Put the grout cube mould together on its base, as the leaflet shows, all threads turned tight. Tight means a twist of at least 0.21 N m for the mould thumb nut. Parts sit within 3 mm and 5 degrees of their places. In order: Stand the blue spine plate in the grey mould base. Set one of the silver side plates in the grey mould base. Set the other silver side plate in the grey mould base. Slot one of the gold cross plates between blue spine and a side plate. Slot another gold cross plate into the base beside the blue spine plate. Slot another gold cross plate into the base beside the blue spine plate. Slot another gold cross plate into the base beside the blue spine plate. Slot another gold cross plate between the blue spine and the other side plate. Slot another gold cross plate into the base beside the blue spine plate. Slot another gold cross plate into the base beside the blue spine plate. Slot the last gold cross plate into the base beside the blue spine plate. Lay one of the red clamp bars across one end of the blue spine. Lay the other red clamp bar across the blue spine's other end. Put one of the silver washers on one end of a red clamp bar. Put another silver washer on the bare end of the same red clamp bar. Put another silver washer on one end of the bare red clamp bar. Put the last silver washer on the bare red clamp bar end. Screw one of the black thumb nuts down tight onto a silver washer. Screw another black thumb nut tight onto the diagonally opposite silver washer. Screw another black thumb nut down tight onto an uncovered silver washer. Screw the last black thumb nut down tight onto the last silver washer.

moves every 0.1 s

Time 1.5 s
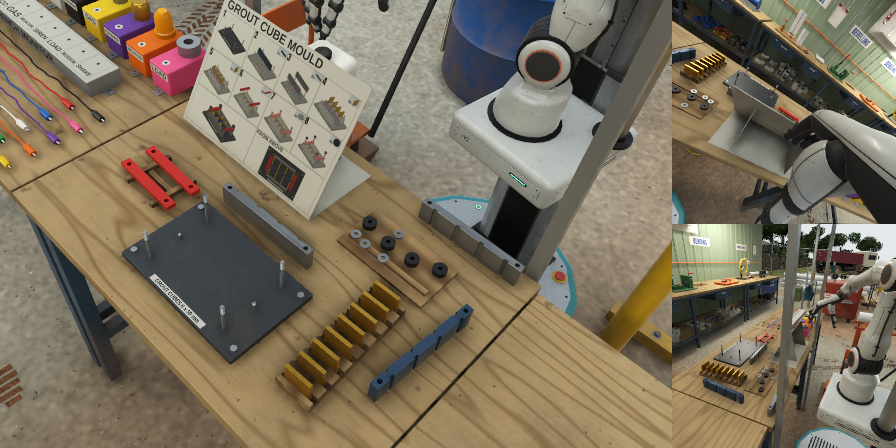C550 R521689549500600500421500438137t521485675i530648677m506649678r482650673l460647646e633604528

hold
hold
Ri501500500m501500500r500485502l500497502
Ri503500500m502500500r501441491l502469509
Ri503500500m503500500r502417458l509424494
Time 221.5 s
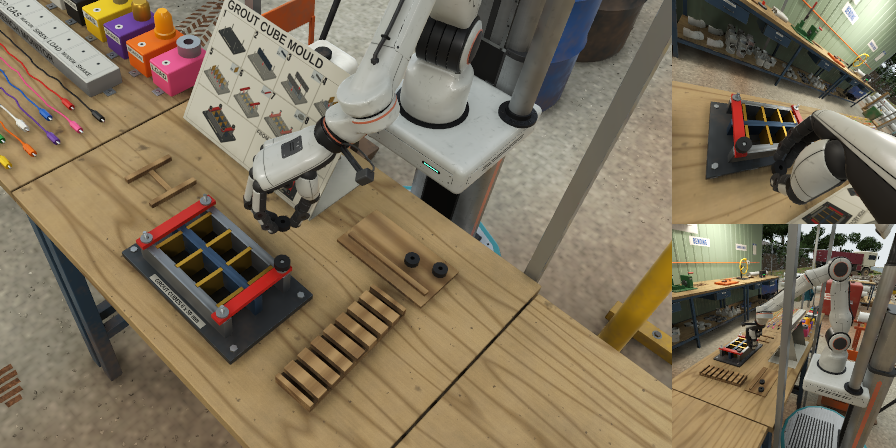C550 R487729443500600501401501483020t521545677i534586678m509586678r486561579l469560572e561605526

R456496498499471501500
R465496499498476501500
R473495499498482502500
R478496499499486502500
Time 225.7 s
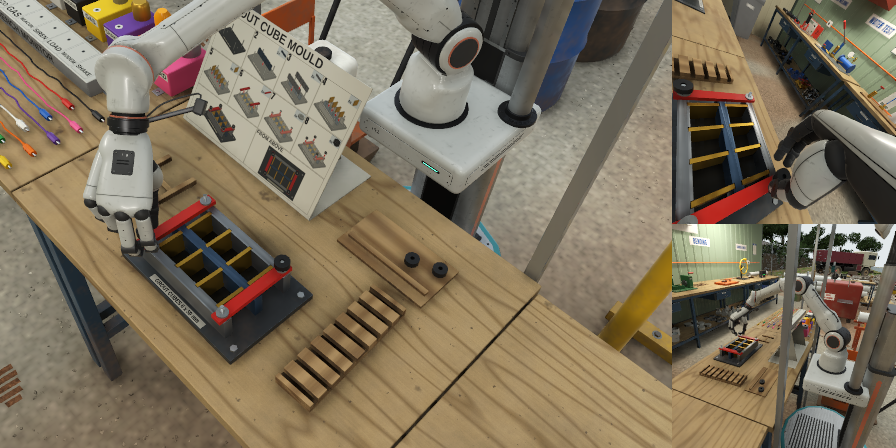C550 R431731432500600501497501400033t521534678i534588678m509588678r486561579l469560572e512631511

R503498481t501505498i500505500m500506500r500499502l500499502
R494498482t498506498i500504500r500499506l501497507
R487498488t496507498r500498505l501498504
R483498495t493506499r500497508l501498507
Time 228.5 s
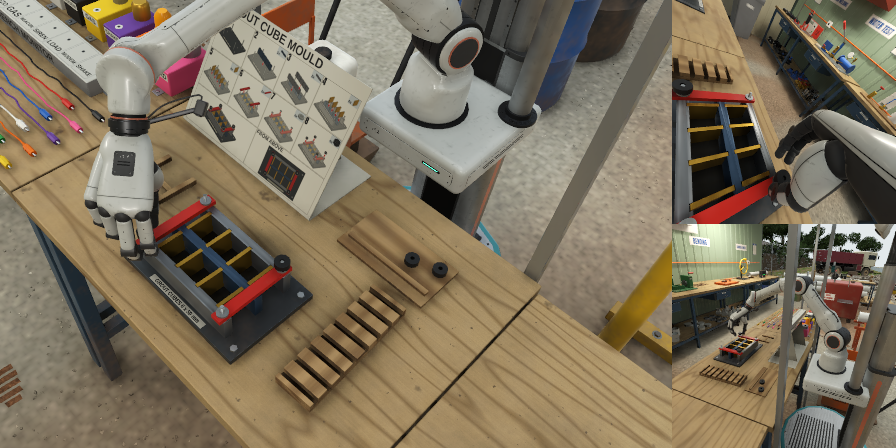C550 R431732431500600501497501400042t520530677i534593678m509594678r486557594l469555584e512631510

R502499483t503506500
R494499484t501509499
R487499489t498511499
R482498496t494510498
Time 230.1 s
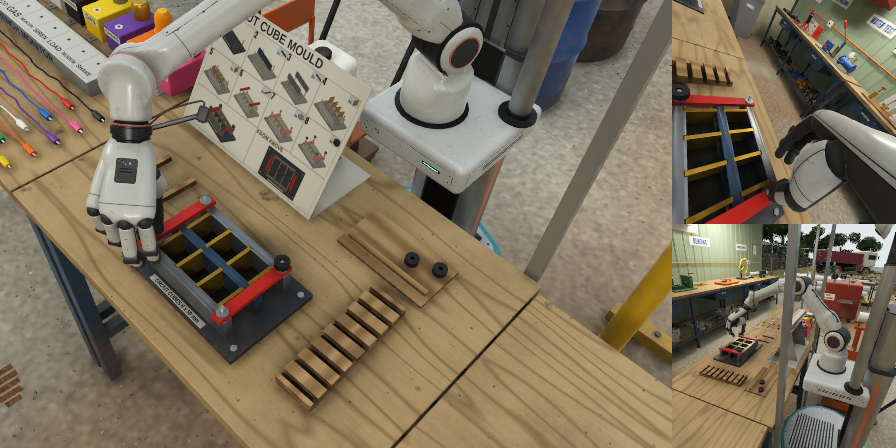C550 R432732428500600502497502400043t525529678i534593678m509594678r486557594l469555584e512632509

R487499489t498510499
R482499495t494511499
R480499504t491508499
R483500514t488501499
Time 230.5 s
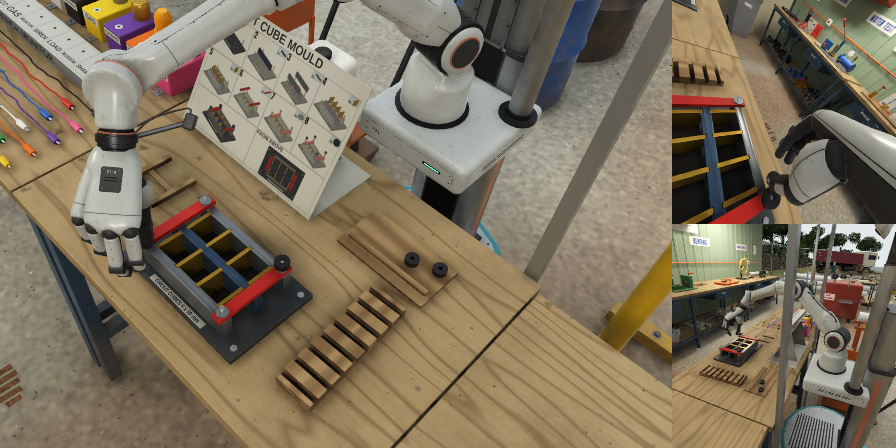C550 R428732423501600502496502400028t529544676i534593678m509594678r486557594l469555584e508638506

R489500519t490495500
R497501522t492489502
R506501520t496486503
R514501515t501485503
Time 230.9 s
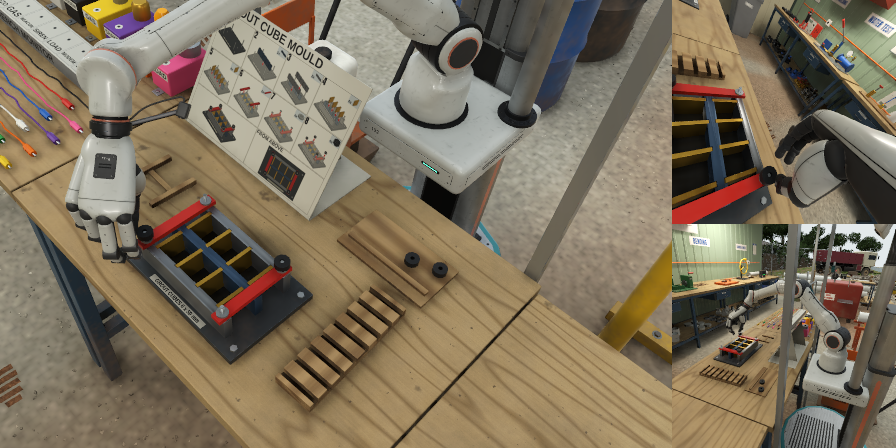C550 R424732431500600501497501400029t513544675i534593678m509594678r486557594l469555584e508636509

R518500507t505489502
R519499499t507494501
R516499491t507500501
R510499484t505503500
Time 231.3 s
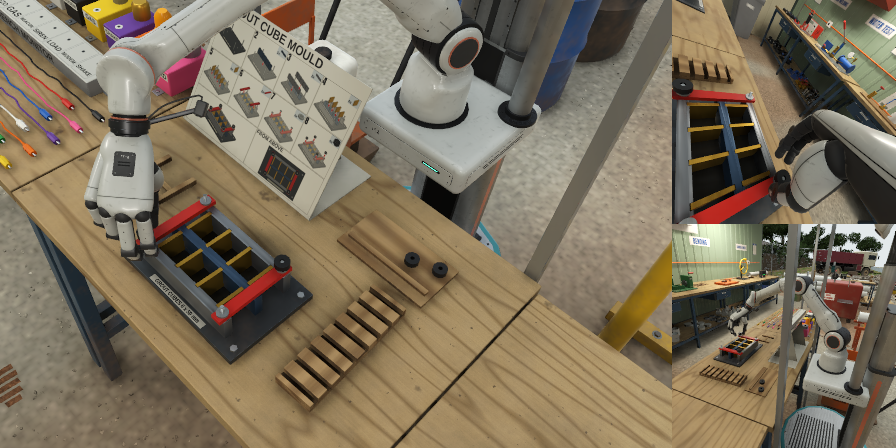C550 R432732431500600501497501400042t519530677i534593678m509594678r486557594l469555584e512631510

R502500481t504506500
R493499483t501508499
R486499488t498510499
R480499496t495509498
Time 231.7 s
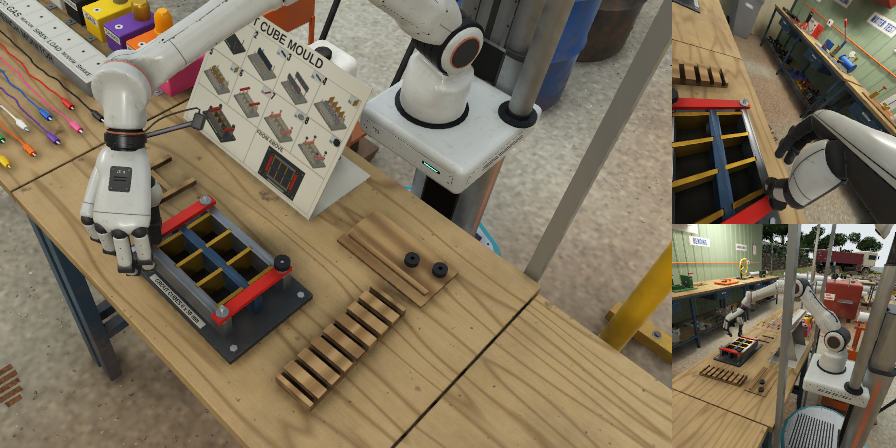C550 R431732423501600502496502400036t529537677i534593678m509594678r486557594l469555584e510635506

R479499505t492505499
R482500514t491500500
R489500520t492495501
R498500523t495492501
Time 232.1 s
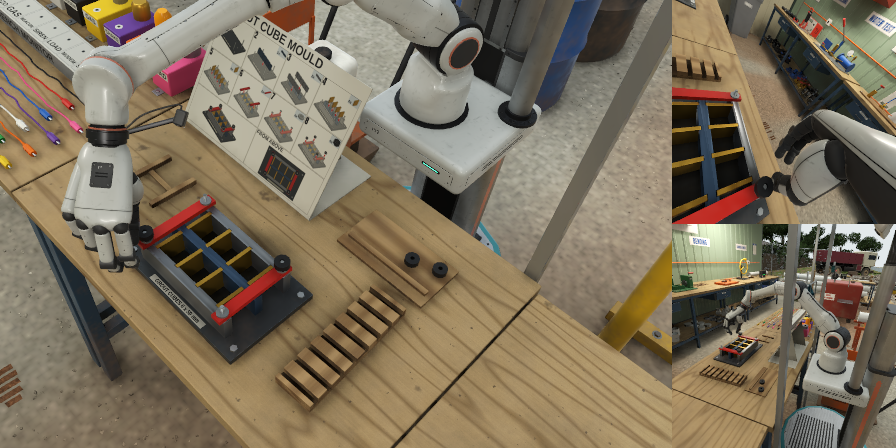C550 R423732427500600502497502400025t519547675i534593678m509594678r486557594l469555584e506639507

R507501524t498490502
R516501522t502490502
R517500516t504493501
R510499508t504498500
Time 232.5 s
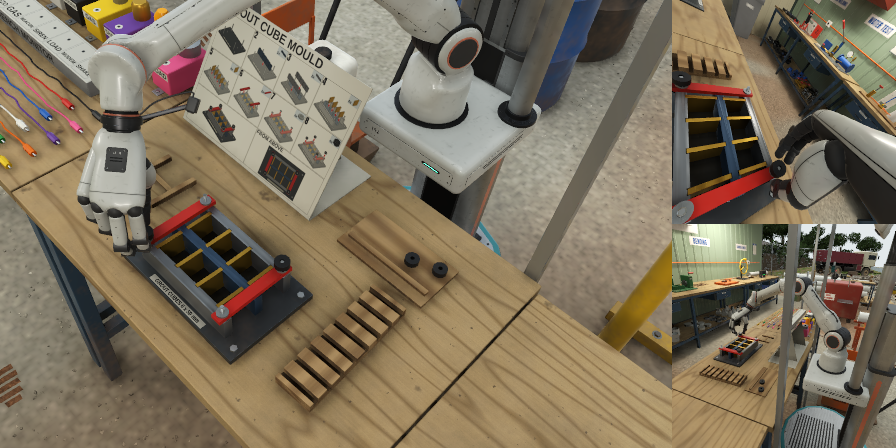C550 R428732435500600501497501400036t518536677i534593678m509594678r486557594l469555584e510632512

Rt503502500
Rt502503500
Rt501503500
hold
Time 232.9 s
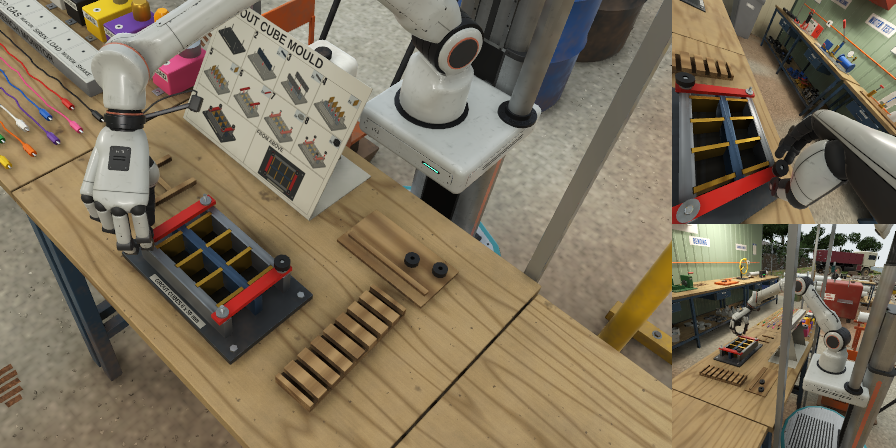C550 R428732436500600501497501400033t521539677i534593678m509594678r486557594l469555584e511632512

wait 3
Rt500505500i500496500m500495500
hold
Rt500505500i500495500m500495500
Rt500505500i500495500m500495500
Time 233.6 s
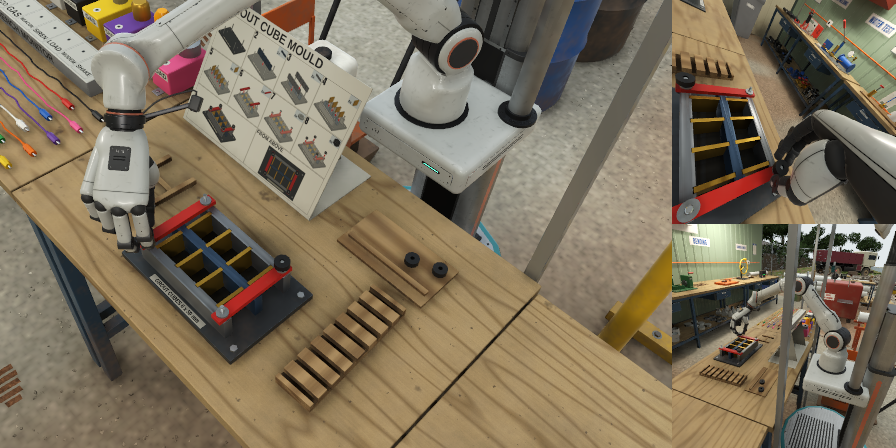C550 R428732436500600501497501400025t521543677i534589678m509589678r486557594l469555584e511632512

Rt500499500i500495500m500499500
Rt500501499i499500500m500499499
R501499501t501512497i499496499m499494498r500500498l501501499
Rt502524493i498491497m499489496r500500496l501501496
Rt503531489i498486495m499485494r500500496
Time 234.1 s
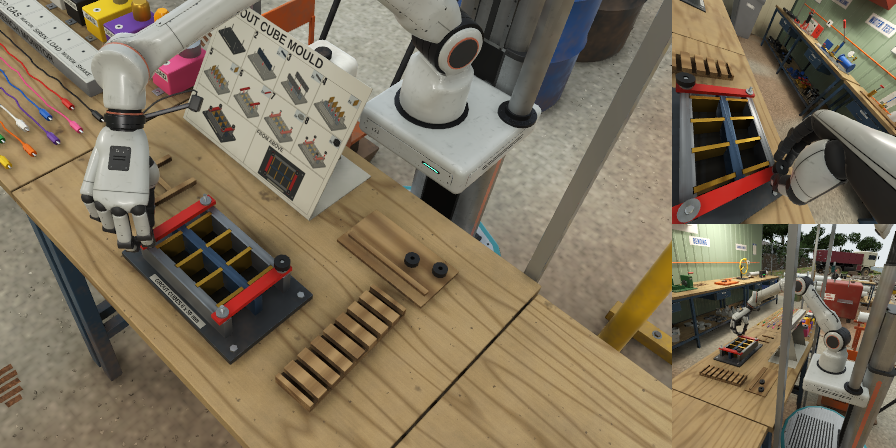C550 R428732436500600501497501400021t521545677i533587678m509588678r486557592l470556583e511632512

Rr500500496l501501496
R501498500500503500500t502527491r500500496l501501497
R501498500500511500500t501520494i498491497m500489496r500501496l501501497
R501498500500517500500r500501496l500501497
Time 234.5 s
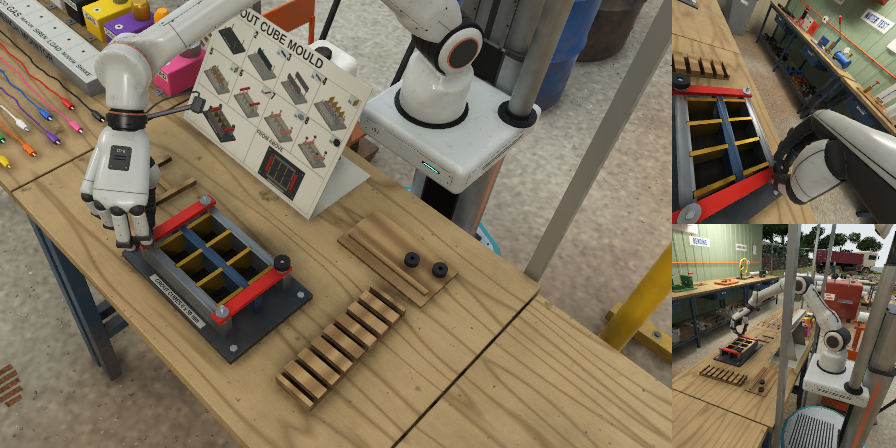C550 R429733436501600501489501401020t521546676i534586678m509587678r486557586l470557578e512630512

R501498500500520500500t502522493i498490497m500488495r500501496l500501497
R501498501500520501500t503525491i498489496m499487494r499501496l500501497
R501498501500519501500t503528491i498488496m499485494r499501496l500501497
R501498500500519501500t503529489i498487495m499484493r499501497
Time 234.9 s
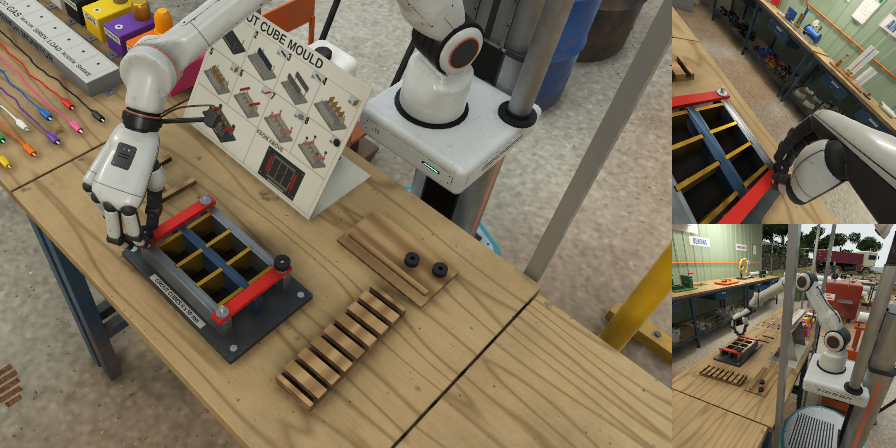C550 R429733436501600501460501408019t521546676i533586678m509588678r486558581l469559574e518624513

R500498500501519500500t503529490r500502498l500501498
R500498501501519500500
R501498501501519501500
R501498501500518501500
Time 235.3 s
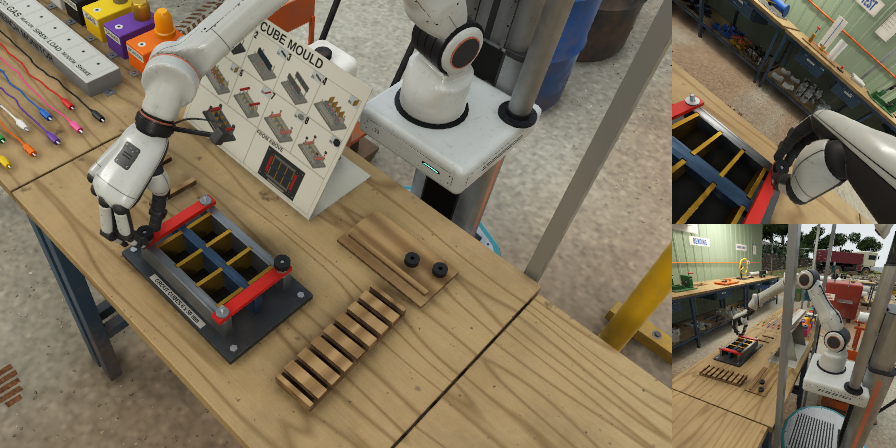C550 R429733436502600501435502424019t521546676i534586677m509588678r486560580l469560572e523621513

R501498501500518500500
R501498501501518500500
R501498501501518500500
R501498502500517500500
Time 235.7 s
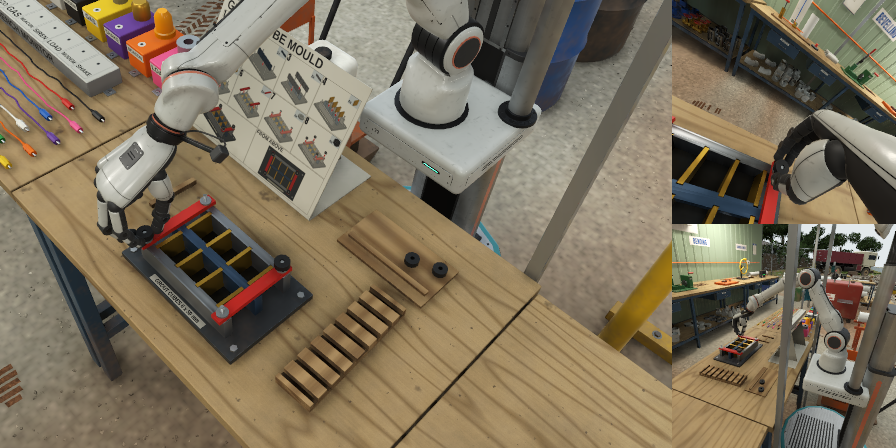C550 R429732435502600500417502444019t521546676i534586677m509588678r486560580l469560572e527620511

R501498502500518500500
R501498501501519500500
R501498501501520500500
R501498502501520500500
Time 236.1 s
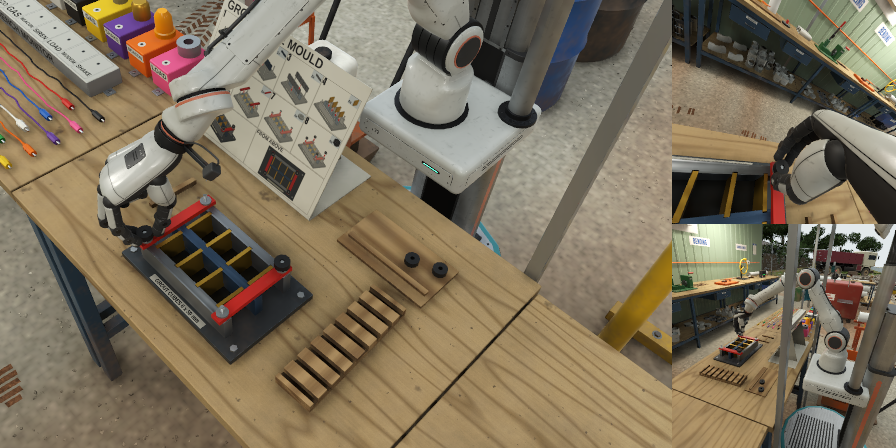C550 R429732435502600500405502469019t521547676i534586677m509588678r486560580l469560572e529620509

R501498502501520500500
R501498502501520500500
R501498502501520500500
R501498502501519499500
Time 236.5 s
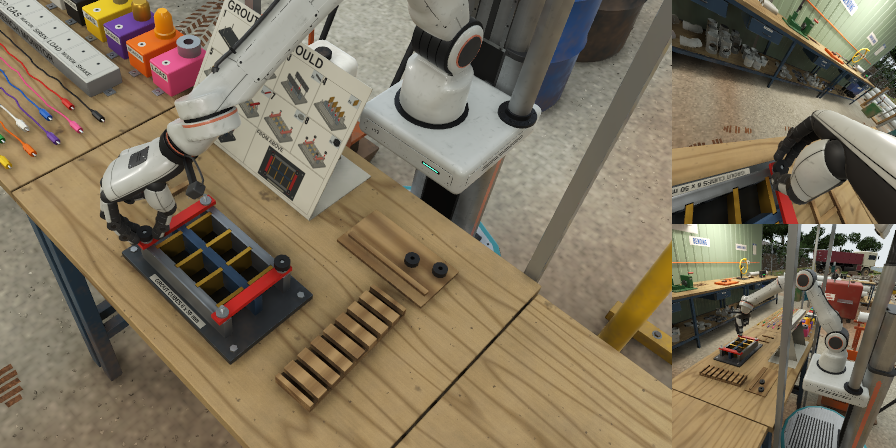C550 R429732435502600499400502498019t521547676i534586677m509588678r486560580l469560572e529621504

R501498502501520499500
R501498502500520500500
R501498502500520500500
R502498502501519499500
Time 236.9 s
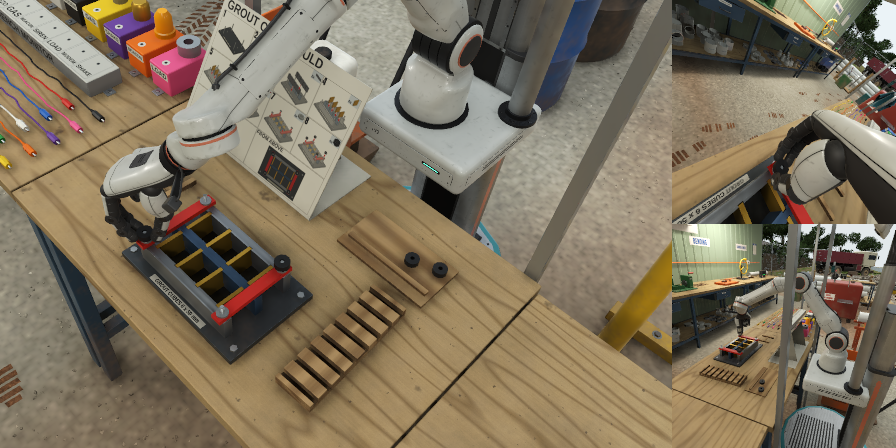C550 R429732435501600498404502527019t521547676i534586677m509588678r486560580l469560572e528625499

R502498502501520499500
R502498503500520499500
R502498503500519499500
R502499503501520499500
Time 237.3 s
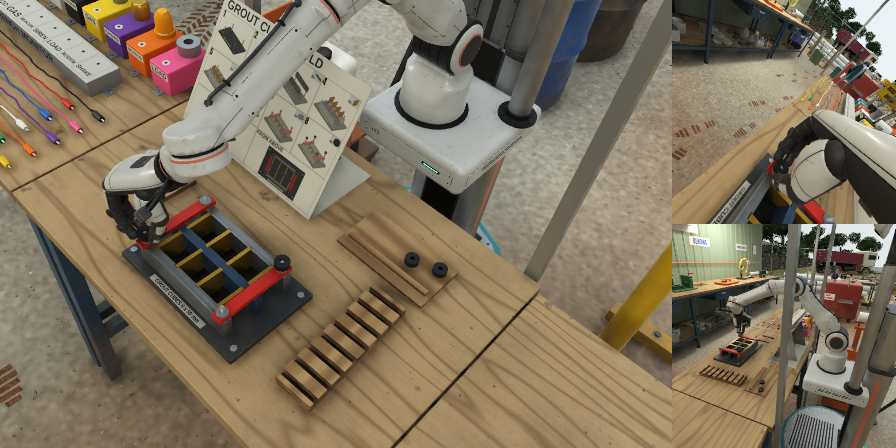C550 R428732435501600498416502554019t520547676i534585677m509588678r486560580l469560572e525631494

R502499502501521499500
R502498502500520499500
R502498503500520498500t508528490i497488496r499501499
R502499503500520498500
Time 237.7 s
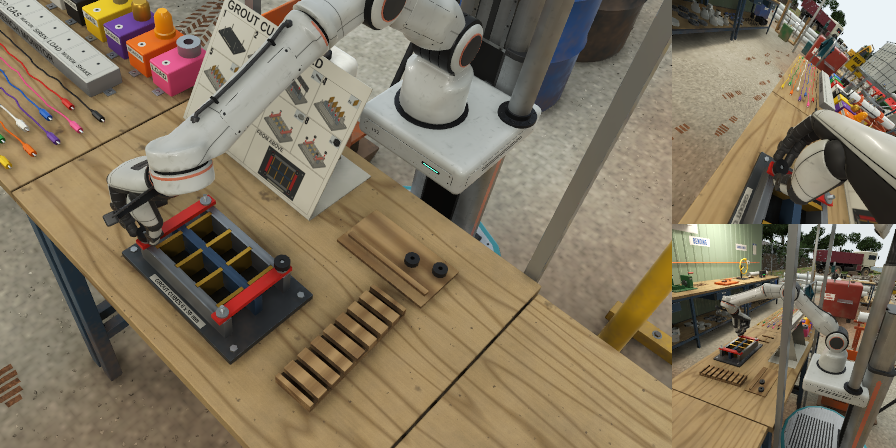C550 R428732435501600498436502576018t518547676i534585677m509587678r486560579l469560572e521639488

R502499502500520499500
R503499502500520499500
R503499502500520498500
R503499502500519498500
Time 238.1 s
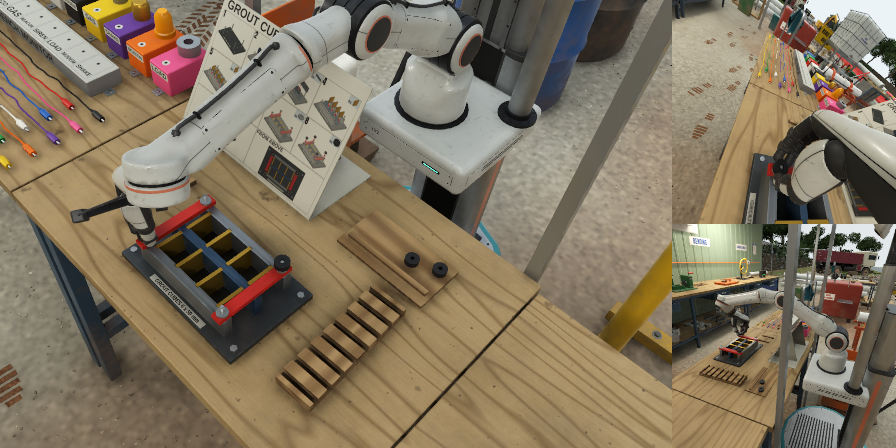C550 R428732435500600498461501592018t518547676i534585677m509587678r485561579l469560572e515651483

R503499502499512499500t509528490r500501500
R503499503499505499500
hold
Rt511528490
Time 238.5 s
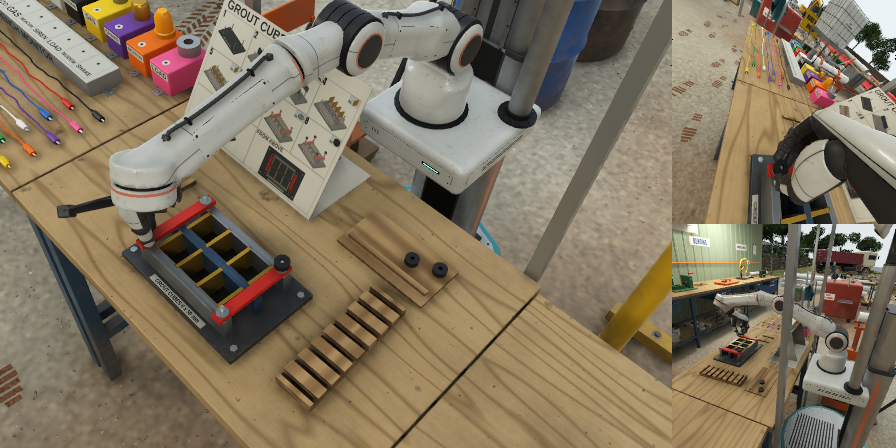C550 R428732435499600498471502596017t517547676i534585677m509586678r486561579l469560572e513656482

Rt509523493i497490497m499488495
Rt503509498i499496499m500495498
R503500502t499500500i500501500m500501500
R503500502t500499500
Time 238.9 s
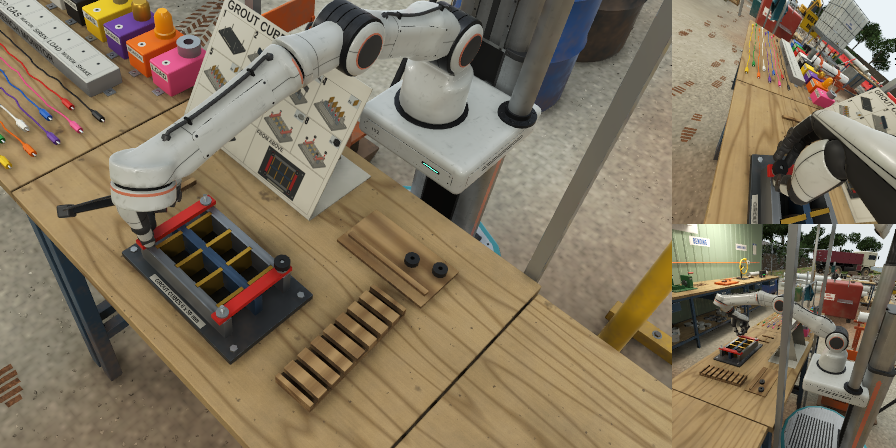C550 R428732435500600498471502596020t517546676i535586678m509587678r486561579l469560572e513656482

R503498502t500499500i500502500m500502500
R503490501t500499500i500502500m500503500
R505482501t501496499i499504499m500505500r500499501l500499501
R519477501500499499500t503492500i499509500m500508500r500496504l501498505
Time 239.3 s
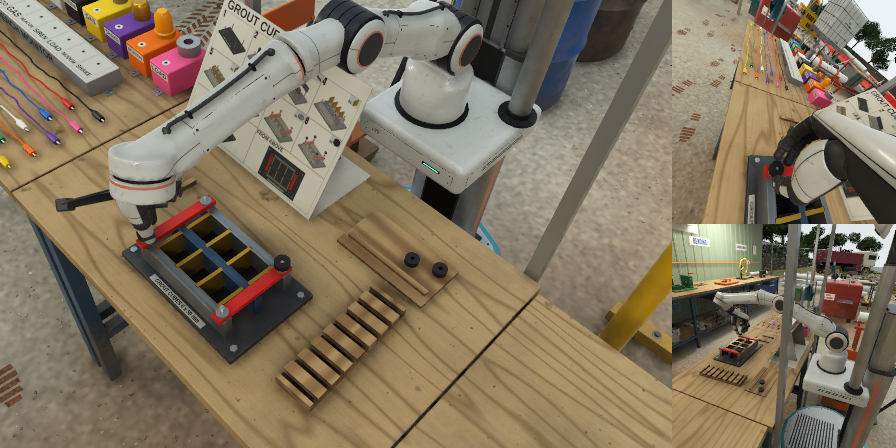C550 R429728435500600498471502596026t517543676i535589677m509591678r486561580l469559572e514655482

R535478501500497499500t503493500i499507500m500506500r500497509l500498504
R547484501500496500500t503496501r500500507l501498507
R554493501501496500500r500500504l500500505
R559499501501495500500t501500500i500500501r500500503l500501504
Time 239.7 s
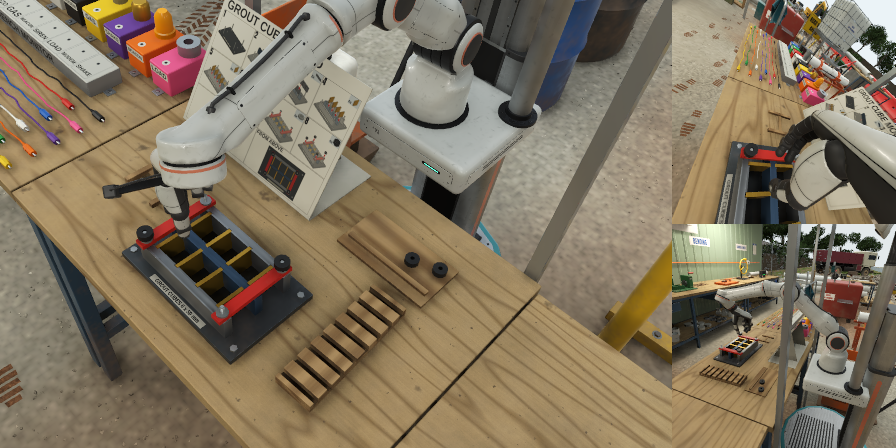C550 R448722436500600498466502594039t521536677i534596677m509597678r486558588l469557580e527635488

R563499501501495499500r500500503l501500502
R566499501501495499500r500500503l501500502
R565499501501495499500r500500503
R566499501501495499500l500499502
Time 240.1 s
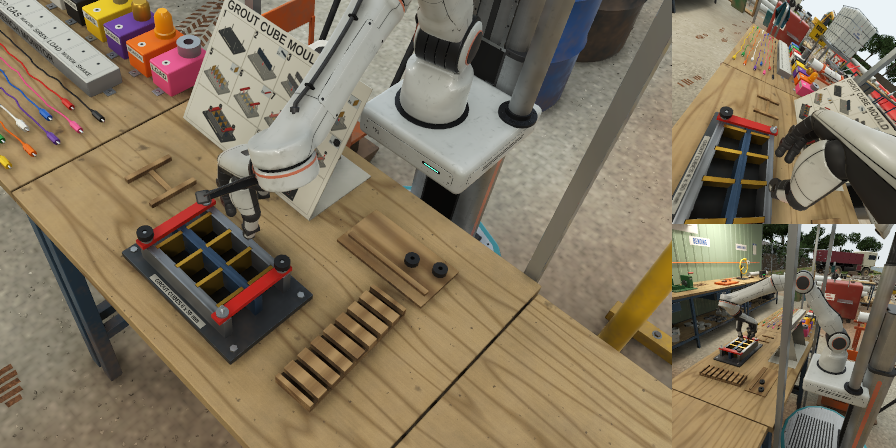C550 R476722437499600498458502591039t521537677i534596678m509597678r486558592l469557583e543621495

R566499501501495499500r500499502
R566499501502496499500
R567499501502495498500l501499501
R566499500501495498500
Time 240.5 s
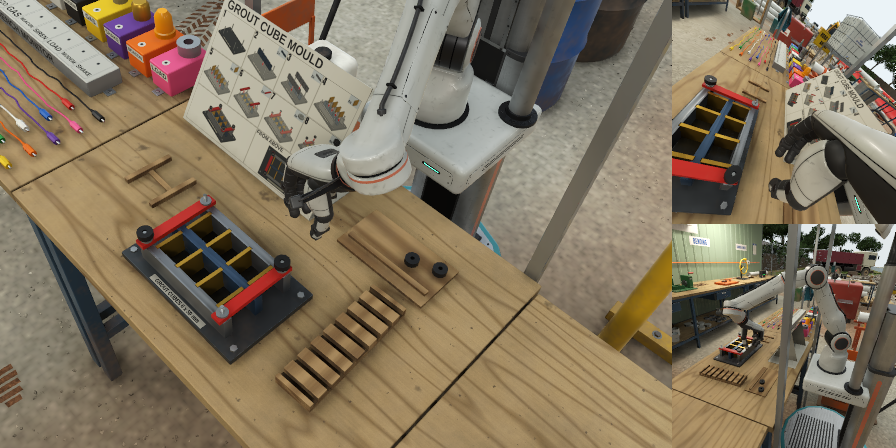C550 R505722439499600499452500587039t521537677i534596678m509597678r486557594l469556584e556614501

R566499501500495498500
R566500501501495499500
R566499501501495499500
R564504500501495498500
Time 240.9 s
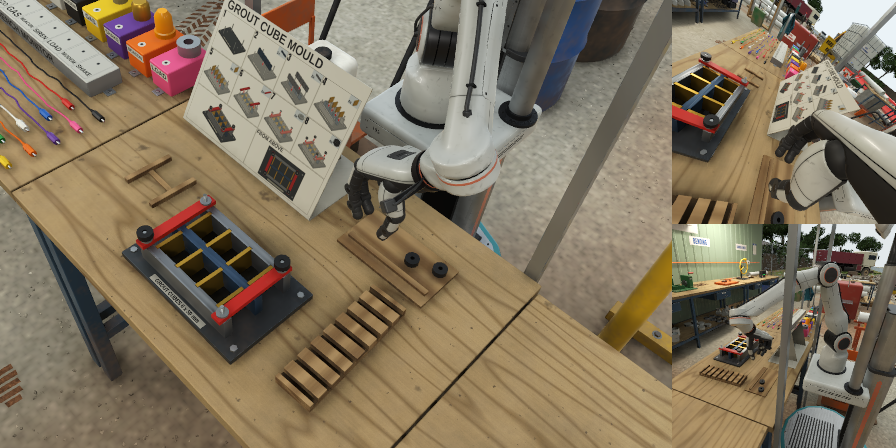C550 R534722440498600500445499583039t521537677i534596678m509597678r486557594l470555585e566610506

R560513500501496498500
R547526500500497498500
R524541500500498498500
R506544500
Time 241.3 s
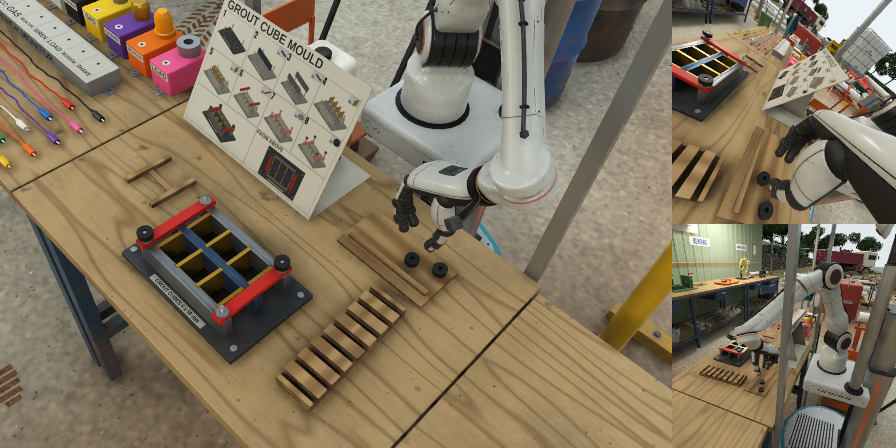C550 R553733441498600500441498581039t521536677i534596678m509597678r486557594l470555585e572612502

R500534499
R499519500
R499508501
hold
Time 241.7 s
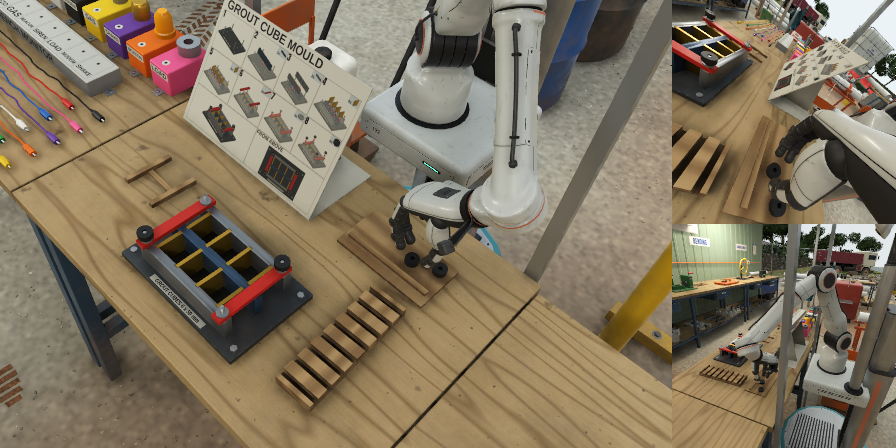C550 R553743440499600501441499581039t521537677i534596678m509597678r486557594l470555585e572615497

hold
hold
hold
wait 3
R499505500
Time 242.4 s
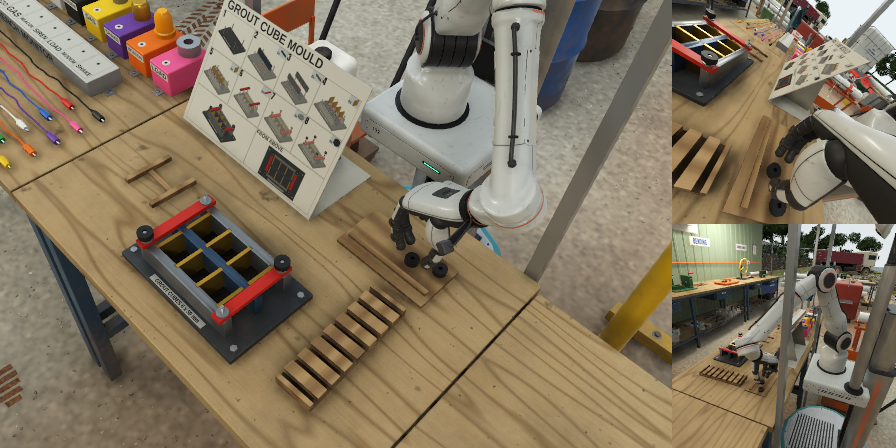C550 R553744440500600500441499581039t521537677i534596678m509597678r486557594l470555585e572615497

R498511500
R498513501500499501500
R499511502
R500506501500500500500
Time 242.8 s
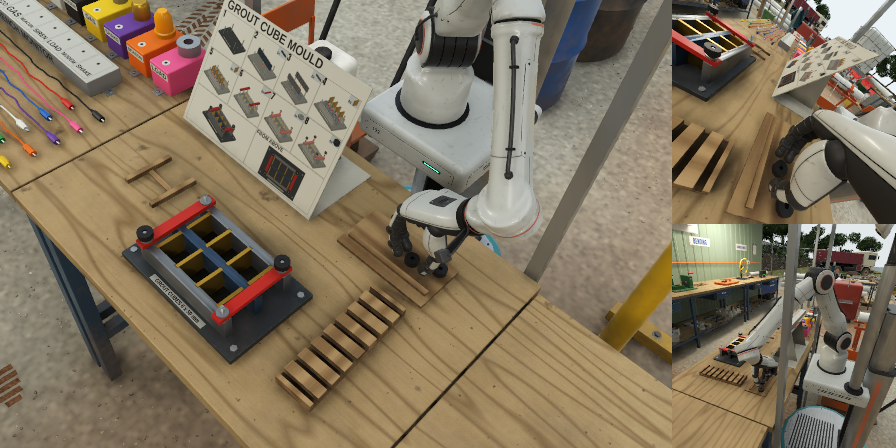C550 R553749440499600501440499580039t521537677i534596678m509597678r486557594l470555585e572617494

hold
R500499501
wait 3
Rt500505500i500494500m500495500
hold
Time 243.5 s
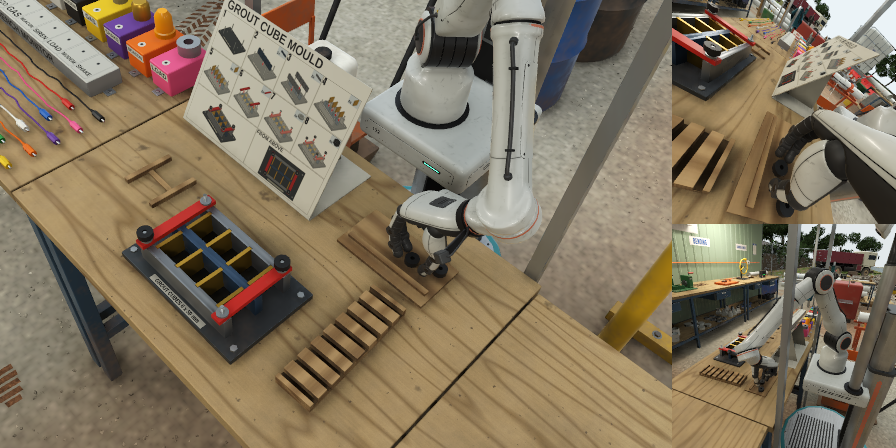C550 R553749440499600501440499580037t521538677i534595679m509595678r486557594l470555585e572617493

Ri500493500m500495500
Rt500504500i500493500m500495500
Rt500504500i500493500m500495500
Rt500504500i500493499m500495500
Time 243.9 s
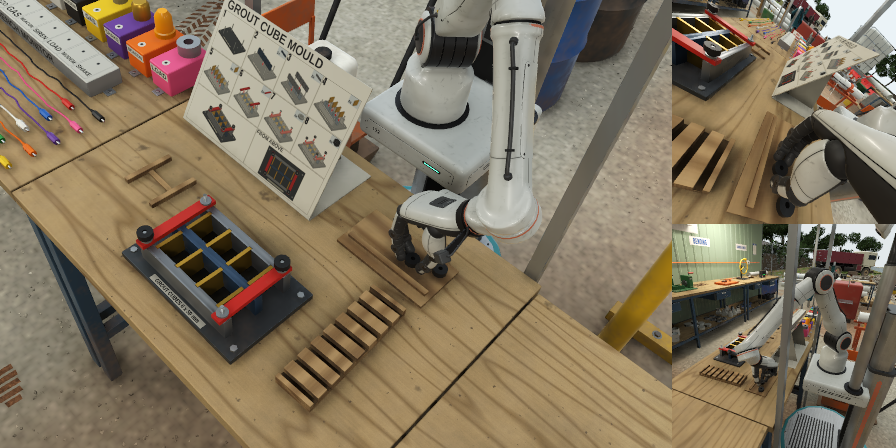C550 R553749440499600501440499580023t521543677i534586679m509589678r486557594l470555585e572617493

Rt501500500i500497499m500499500
Rt501505499i499497499m500499499r500500499l500500499
Rt501509497i499496498m500497498r500500496l500500496
Rt501512497i499495498m500496498l501501496
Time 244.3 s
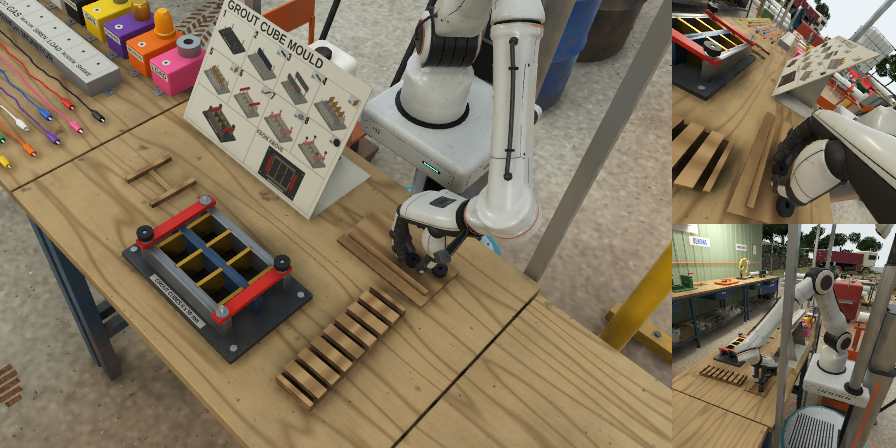C550 R553749440499600501440499580022t521543677i534584678m509587678r486557592l470556583e572617493

R500494501t501510497r500500496l501501496
R500485501t501510498i499494499r500500496l501501496
R500471501m500495499r500500496
R499456501r500501496l501501497
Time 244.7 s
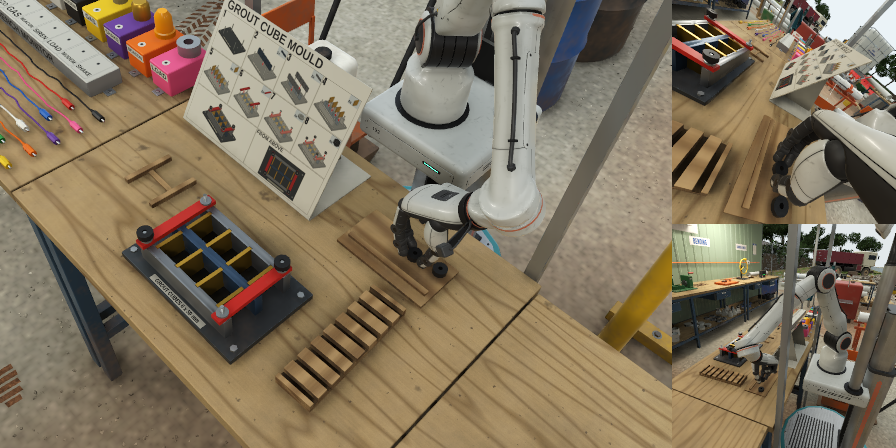C550 R553743440499600501440499580021t521544676i534584678m509587678r486557587l470557578e572615497

R494451499500496500500r500501496l500501497
R486455495500488500500
R477467491500479500500m499496498r499501496l500501497
R470485488501474501500
